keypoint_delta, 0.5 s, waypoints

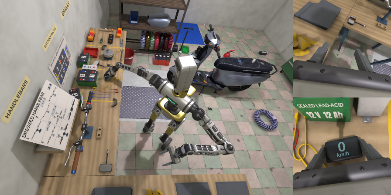R -300 1329 1128, -66 71 -24, -34 0 94, 89. L 247 1101 204, -76 62 -21, -26 0 97, 70. Base. Camera 1353, 10 83 55, 99 -12 0

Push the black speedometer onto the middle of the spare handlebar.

R500466500496501509503501491 L500500500500500500500500500
